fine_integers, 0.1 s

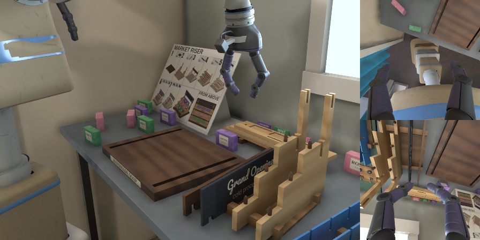R 365 -435 244, 17 -2 -99, 13 99 0, 29, tips 0 -23 146, 0 22 147. L 259 75 364, 0 0 -100, 0 -100 0, 126, tips 0 75 146, 0 -74 147. Base. Camera -322 -746 436, 77 55 -33, 57 -82 -4
36470,-43538,24368,1947,29684,-131,2925,0,-2338,14615,0,2247,14665,25895,7490,36434,-31405,-6,40,12610,0,7456,14601,0,-7404,14655,0,0,0

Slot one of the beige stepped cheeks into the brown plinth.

35226,-49049,21896,2413,29142,-346,2997,0,-2419,14643,0,2277,14674,25891,7488,36439,-31404,-4,23,12610,0,7456,14601,0,-7404,14655,-1,-3,-1
